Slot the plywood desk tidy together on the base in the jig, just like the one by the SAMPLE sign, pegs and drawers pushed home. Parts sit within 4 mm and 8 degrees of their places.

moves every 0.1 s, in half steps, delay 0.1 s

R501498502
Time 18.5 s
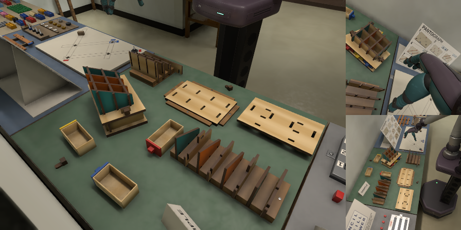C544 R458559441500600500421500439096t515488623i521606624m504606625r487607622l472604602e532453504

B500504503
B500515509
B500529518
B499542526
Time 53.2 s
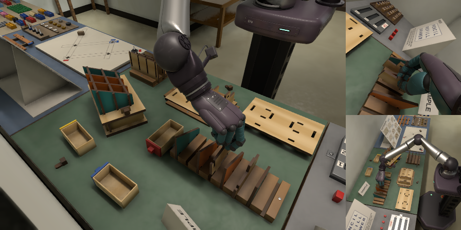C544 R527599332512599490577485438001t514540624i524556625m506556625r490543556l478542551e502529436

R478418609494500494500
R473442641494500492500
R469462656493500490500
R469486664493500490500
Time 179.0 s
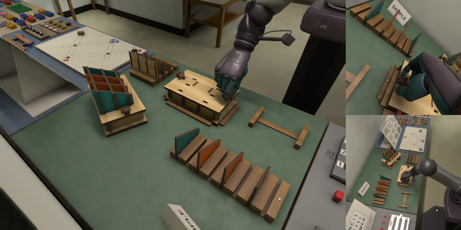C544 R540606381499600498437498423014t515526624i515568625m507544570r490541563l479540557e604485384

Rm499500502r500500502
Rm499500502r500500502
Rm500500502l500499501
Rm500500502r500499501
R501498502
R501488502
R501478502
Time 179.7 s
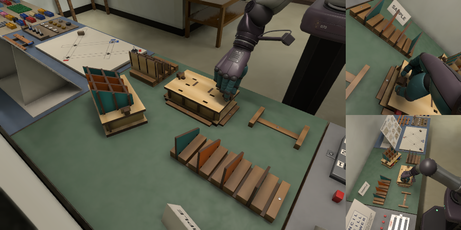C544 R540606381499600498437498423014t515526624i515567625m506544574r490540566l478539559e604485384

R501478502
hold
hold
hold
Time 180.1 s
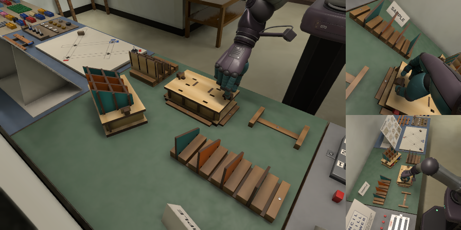C544 R540603381499600498437498423014t515526624i515567625m506544574r490540566l478539559e605483385

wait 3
Rt500496501i500506502m500500505
Rt500484502i500518503m499504522
Rt500471501i503526501m498527543
Rt500468498i506526498m499552544
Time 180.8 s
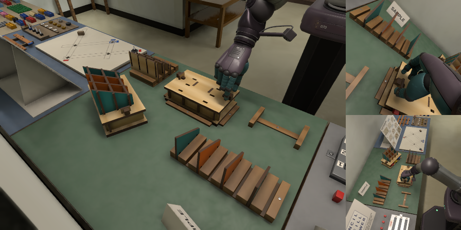C544 R540603381499600498437498423030t515517626i515580628m506544589r490540566l478539559e605483385

Rt500477496i506521496m501552527
Rt500488497i506512497m502538507
Rm502518500
hold
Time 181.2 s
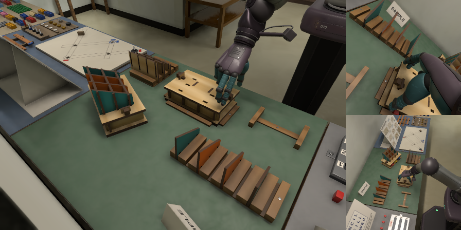C544 R540603381499600498437498423096t515489623i523605624m506602625r490540566l478539559e605483385

Ri500501500
Rt500505501i500493501m500493500
R498496505t500512501i500484501m500488500
R492492511498500501500t500514501m500488500
R485490519t500513500i500488500m500488500
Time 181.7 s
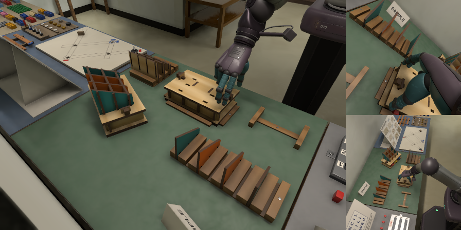C544 R540603381499600498437498423096t515491624i524601625m507602625r490540566l478539559e605483385

R478488527497500504500t500512500i500487500m500488500e485504506
R469488536496500505500t500513500i500487500m500488500e475508509
R463488546496500505500t500513500i500488500m500488500e466510513
R454490554494500506500t500511500i500488500m500488500e457514521
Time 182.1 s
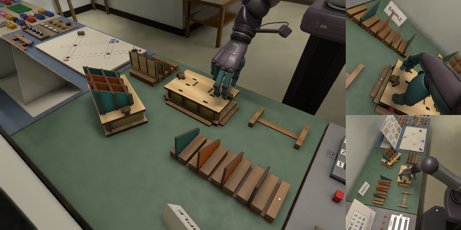C544 R537601385497600497437496423057t515510624i524580625m507584625r490540566l478539559e603483386

R449490561494500506500t500510500i500488500m500488500e450516524
R444492566492500506500t500509500i500488500m500488500e444520527
R442490569492500506500t500509500i500495500m500488500
R440492570492500506500t500510500i500495500m500495500
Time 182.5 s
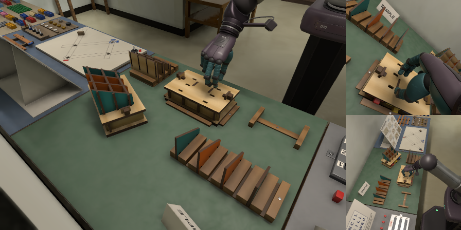C544 R529600393494600494437492423029t515523624i524565625m507569625r490540566l478539559e596485390

R440492570492500506500t500504500m500495500
R442494569492500506500t500504500
R442494569492500506500t500501499i499498499m500498499
R442494569492500506500t501507498i499496499m500497498r500501499l501501499
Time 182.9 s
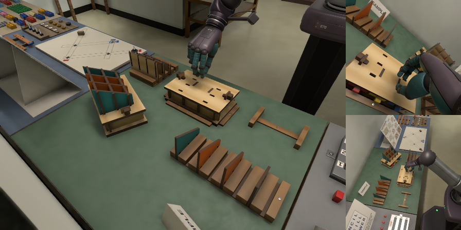C544 R519599404491599489438486423015t515530624i524561626m507562626r490540566l478539559e586488396

R442494569490500507500t500502500i500499500m500498500r500501500l501500500
R442496569492500506500t500506499i500498500m500497500r500500499l500500499
R442498569492500506500t501509498i499496499m499495499r500500497l500500497e447536546
R442498569492500506500t500498500i500502500m500502500r500500501l500500501
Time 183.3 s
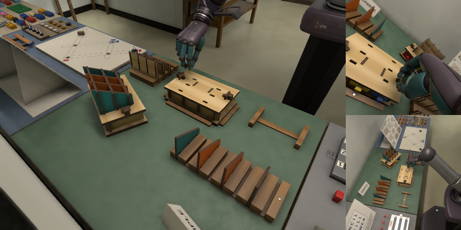C544 R510598415488598485438480424008t515535624i524558625m507559625r490541565l479539559e577493404

R443498568490500507500t499495502m500503501
R443500568490502507500i501504501l500500502
R443500568492502506500
R442502569492500506500
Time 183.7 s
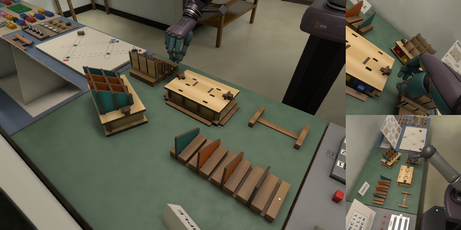C544 R500598425484597480439475425011t515534624i523560625m506560625r490541566l479539560e570498412

R443504568493500508500
R443506568493500508500
R446508565493500508500
R450510560492500506500
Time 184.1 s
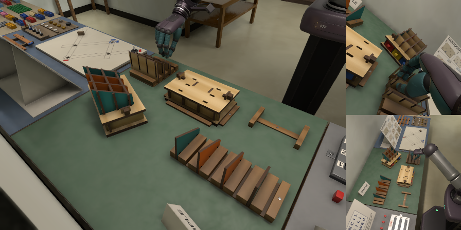C544 R492599435481596477440470426012t515533625i524560625m506560625r490541566l479539559e563505422

R456512553494500506500
R464514544494500506500
R473516535
R483516523
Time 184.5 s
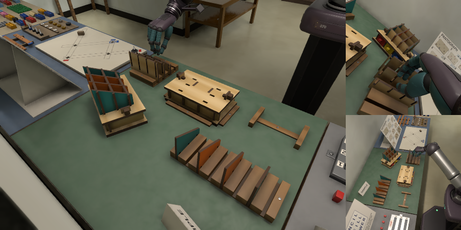C544 R482601444478594473441465427012t515533625i524560625m506560625r490541566l479539559e559512431

R490514515
hold
R499504503
hold
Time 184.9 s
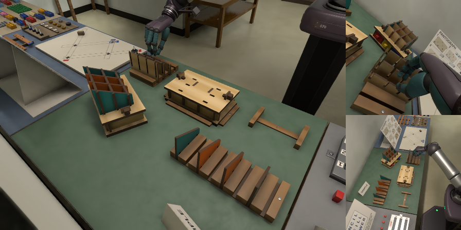C544 R480603447477593472441464427012t515533625i524560625m506560625r490541566l479539559e557515435

R503500501
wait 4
R504496500
hold
hold
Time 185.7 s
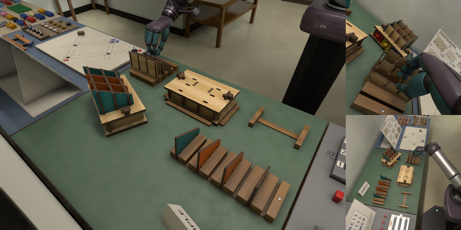C544 R480604448477593472441464427012t515533625i524560625m506560625r490541566l479539559e557516435

hold
hold
R502514499498502501500
R502528499496502502500
R502540499
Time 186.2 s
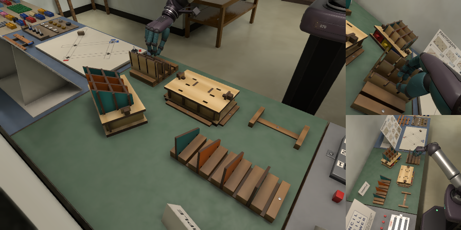C544 R480604448477593472441464428012t515533625i524560625m506560625r490541566l479539559e557515435

R503540501
R503528501
hold
R502504499
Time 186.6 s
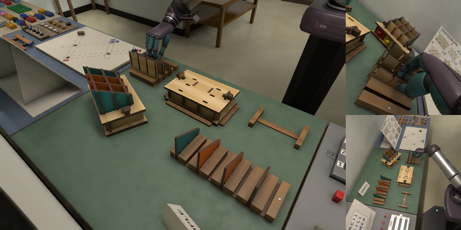C544 R480610447476593471441463429012t515533625i524560625m506560625r490541566l479539559e556520436

Rt500507500i500495500m500495500
hold
Rt500507500i500495500m500495500
Rt500504499i500498500m500498500
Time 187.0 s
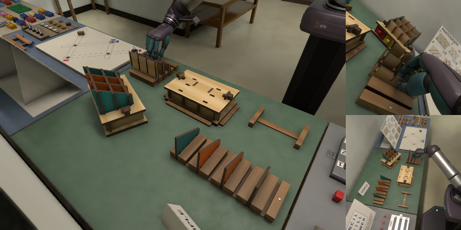C544 R480611447476593471441462429007t515536625i524558626m506558626r490541566l479539559e556520436

Rt501509497i499496499m500496498r500500499l500500499
Rt502514494i498494497m499494496r500500497l500500497
Rt502517494i498492497m499492496l501500497
Rt502516494r500500497
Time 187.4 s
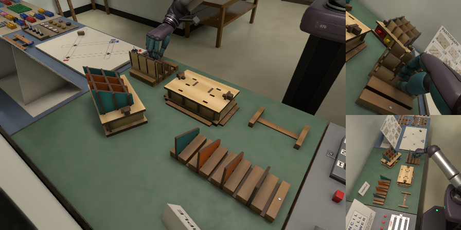C544 R480611447476593471441463429003t515538625i524556626m506556626r490541565l478539558e556520436

Rr500500497l501501498
Rl501501498
Rr499500497l500500498
Rr499500497l500500498
hold
